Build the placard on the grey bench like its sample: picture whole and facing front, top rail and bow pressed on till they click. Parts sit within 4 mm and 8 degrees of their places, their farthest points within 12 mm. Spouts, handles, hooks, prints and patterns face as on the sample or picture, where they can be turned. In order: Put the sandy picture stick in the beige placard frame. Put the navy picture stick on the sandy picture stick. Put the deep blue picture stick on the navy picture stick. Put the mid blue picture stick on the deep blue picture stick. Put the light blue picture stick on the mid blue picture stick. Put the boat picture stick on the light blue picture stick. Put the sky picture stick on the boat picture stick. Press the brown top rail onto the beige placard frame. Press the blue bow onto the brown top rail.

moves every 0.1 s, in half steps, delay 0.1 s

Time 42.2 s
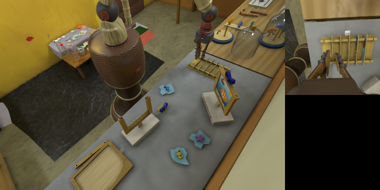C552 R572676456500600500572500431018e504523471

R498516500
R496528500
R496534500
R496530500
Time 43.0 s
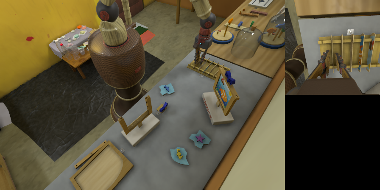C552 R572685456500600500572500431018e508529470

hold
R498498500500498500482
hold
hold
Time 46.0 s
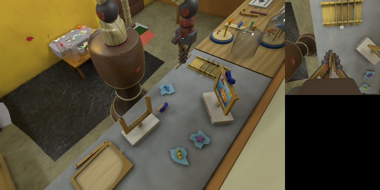C552 R533645415501600500570500429001e466500460

R430460426
R428460426498502502500
R428460426498502502500
R428460426
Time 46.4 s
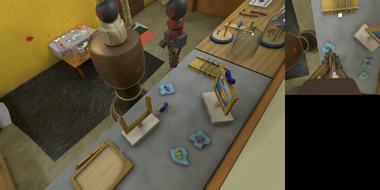C552 R518636399501600501569500428001e456497458

R428464426500502502500
R426468424
R426474422498502502500
R426480420
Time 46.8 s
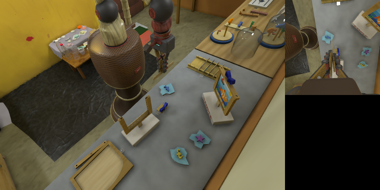C552 R503629383501600501569500427001e450496455

R424488422498502502500
R424494422
R424498420
R424500420498502500500
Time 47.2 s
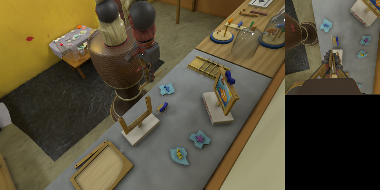C552 R487626366500600501568500426001e447497448

R426502424
R434504436500502502500
R446504448
R462504462
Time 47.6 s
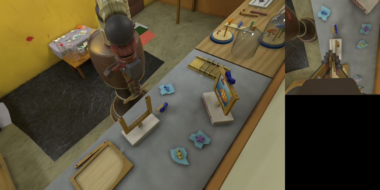C552 R472626351501600501567500425001e443500439

R476502476
R486502488
R492500494498500500500
hold
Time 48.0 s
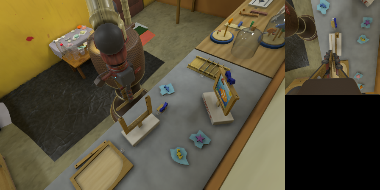C552 R467627346500600501567501425001e443501436

hold
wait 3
R500498506
hold
hold
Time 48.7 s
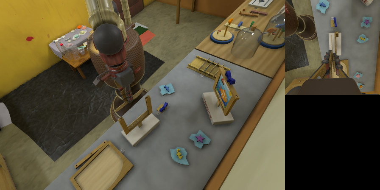C552 R467627345500600500566500425001e443501436

hold
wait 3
R506502496
R514508488500502500500
R518518482
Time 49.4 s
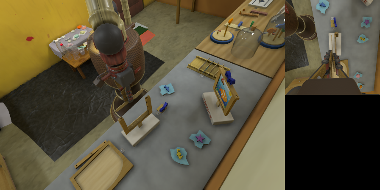C552 R468627344500600500566500425001e444502434

R516528484
R508532492
R500532502
R498532506
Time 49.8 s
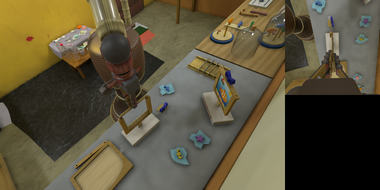C552 R471634341500600501566501425001e445506429

R498536506
R500552504
R500562502
R498564502
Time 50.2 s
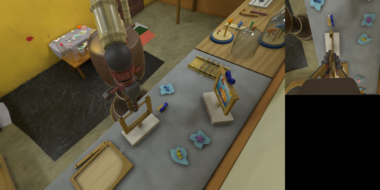C552 R471644341500600501566501425001e447510424

R498562504
R498548504
R498534504
R498518504
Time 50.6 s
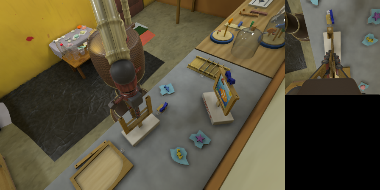C552 R471656341500600501566501425001e448515419

R498510504
hold
hold
R500502502500500500512
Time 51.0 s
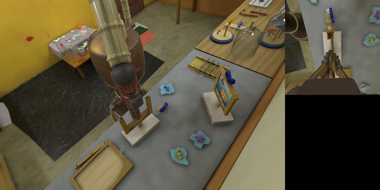C552 R471658341500600500566500425001e448515419

hold
hold
hold
hold
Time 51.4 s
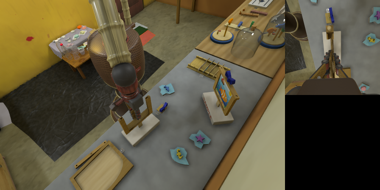C552 R471658341500600500566500425007e448516419

hold
hold
R498498504
hold
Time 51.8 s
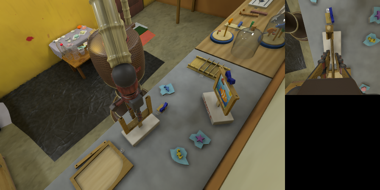C552 R471658341500600500566500425018e448515419

hold
R500486504
R500470504
R498442502
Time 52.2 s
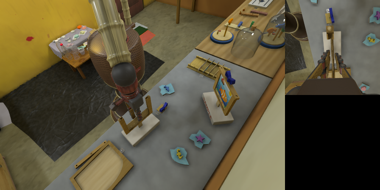C552 R471655341500600500566500425018e448514420

R498420504
R500402506
R506398510
R522414520
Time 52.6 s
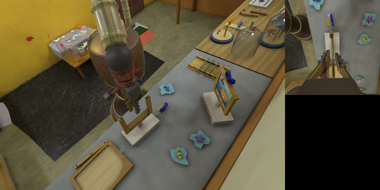C552 R472636342500600500566500425018e446506430

R542438534
R564466554502498500500
R578486566
R582498574500498500500
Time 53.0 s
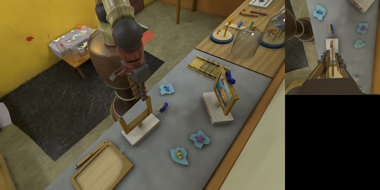C552 R485627352500600500566500425018e449501439

R584502574
R584508574500498498500
R584512572502498498500
R582520572502498498500
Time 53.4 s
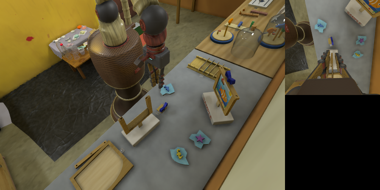C552 R503629367499600500567500426018e455499446

R582526570
R580532570500498498500
R580536570
R580540568502498498500
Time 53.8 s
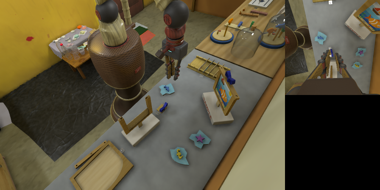C552 R522635382499600499568500427018e463501449

R578540566
R578540566500498498500
R578540568500498498500
R578542568
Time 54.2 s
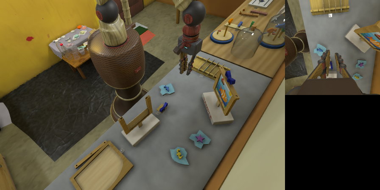C552 R539644396499600500569500428018e473505451

R578542566502498498500
R578540566
R578540566500498498500
R578540566500498496500
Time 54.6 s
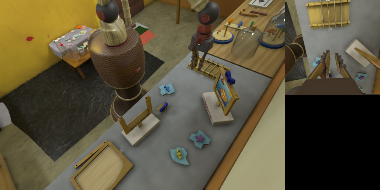C552 R557653411499600500570501429018e486512453

R578540566500498496500
R578540564500498498500
R578540566502498498500
R578540566502498498500
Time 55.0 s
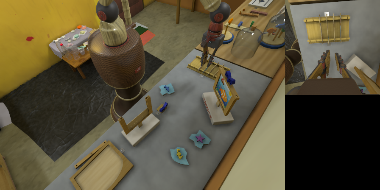C552 R575661425499600500571501430018e499520457

R576540562
R564542554500498498500
R548542542
R526540524
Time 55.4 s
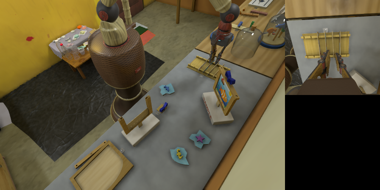C552 R590670437499600500572501431018e510529462

R510534510
R500522502
R500510500
hold
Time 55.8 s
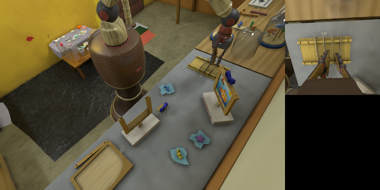C552 R591676438499600500572500431018e513533462

hold
hold
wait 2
R494498498
R494498496
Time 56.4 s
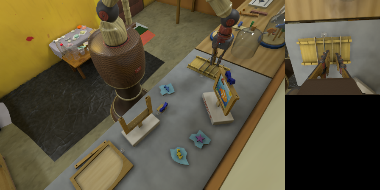C552 R591676438500600500572500431018e513533461

hold
hold
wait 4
R496506500
R496516500
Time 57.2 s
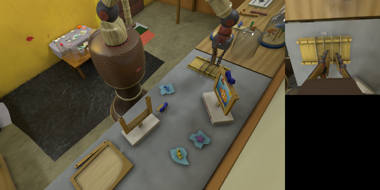C552 R591676437500600500572500431018e513533461

R496528500
R496534500
R496530500
R494522502
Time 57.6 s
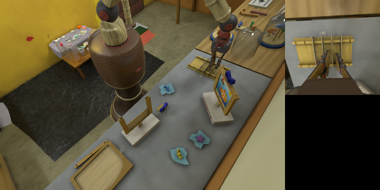C552 R591683437499600500572500431018e516537460

R494512502500498498500
R496506500
hold
hold
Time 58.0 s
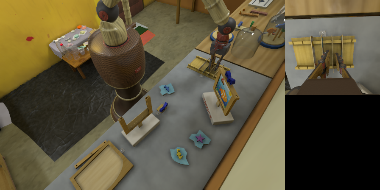C552 R591685437500600500573500431018e516538460

R498498502500500500482
hold
hold
hold
hold
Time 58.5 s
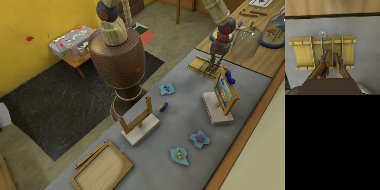C552 R591685438500600500573500431012e516539460

hold
hold
hold
R496488500
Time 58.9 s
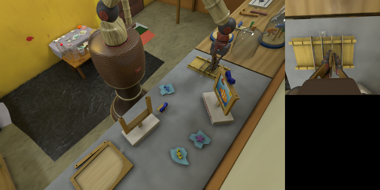C552 R591685438500600500573500431001e516539460

R496474500
R496450500
R492432498
R486414490500502500500
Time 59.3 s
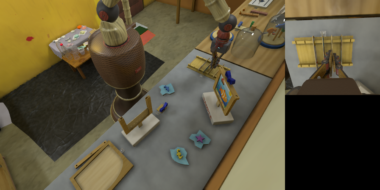C552 R591678437500600500573500431001e512532461

R476404484
R466400476
R458404468
R452408464500502502500
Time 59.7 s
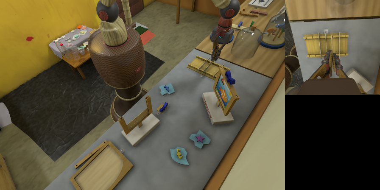C552 R585658433501600500572499431001e500519461

R450410464
R450410464
R450410464500502502500
R448410462
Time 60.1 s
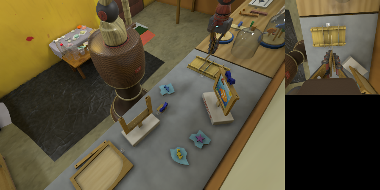C552 R575638425501600500572500430001e487508462

R446412462
R442418458500502502500
R436428452
R428452446500502500500
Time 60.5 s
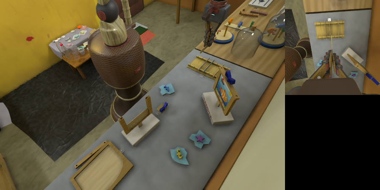C552 R563620417500600500570500429001e474500462

R422474444
R418492440
R414504436500502502500
R412510434
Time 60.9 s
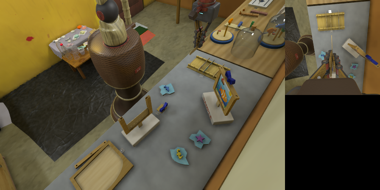C552 R546615404501600501570500429001e464496461

R412512434498502502500
R412512436
R412512436
R412512434498502500500
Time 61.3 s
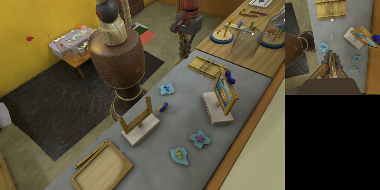C552 R528618390500600501569500428001e457496458

R410512434
R410512434
R412512434500502502500
R412514436
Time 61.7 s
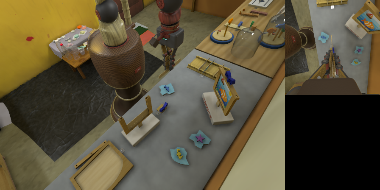C552 R509621376501600501568500427001e452496453

R412514434498502502500
R412512434
R412512436
R414514438498502502500
